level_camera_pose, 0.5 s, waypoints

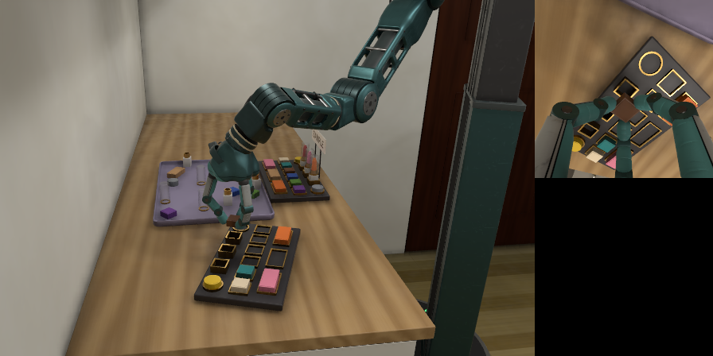R -59 434 862, 0 100 1, 100 0 1, 28, tips 0 -20 152, 20 12 152, -20 12 152. Base. Camera 510, 1 37 93, 100 -2 0
R485609466500600501600500501028t500500500i500500500m500500500 B500500500

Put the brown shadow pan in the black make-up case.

R494613447500600500600500506013t500509496i488492495m512493495
